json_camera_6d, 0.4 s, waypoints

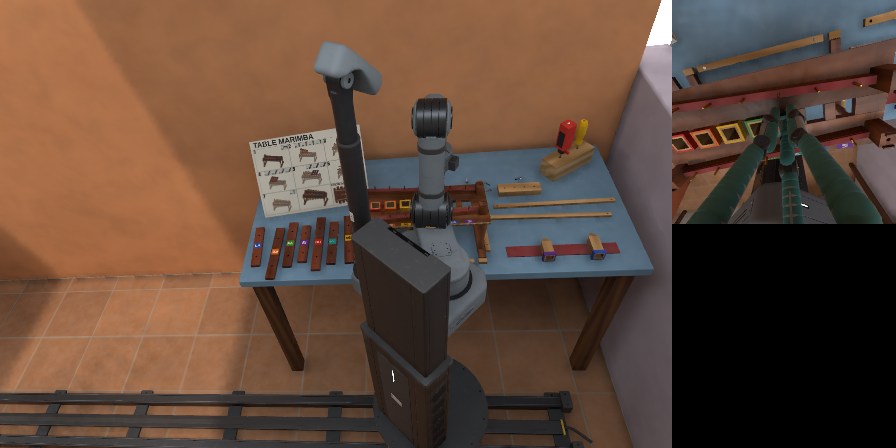R 328 -94 1585, 15 67 73, 89 -41 20, 13. Base. Camera 1329, -15 -67 -73
{"arm": {"position": [0.328, -0.094, 1.585], "rotation": [-0.437, -0.618, 0.654, 0.887, -0.415, 0.201], "gripper": 0.013}, "base": [0.000, 0.000, 0.000]}

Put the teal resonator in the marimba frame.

{"arm": {"position": [0.328, -0.088, 1.591], "rotation": [-0.438, -0.619, 0.652, 0.887, -0.417, 0.200], "gripper": 0.000}, "base": [0.000, 0.000, 0.000]}
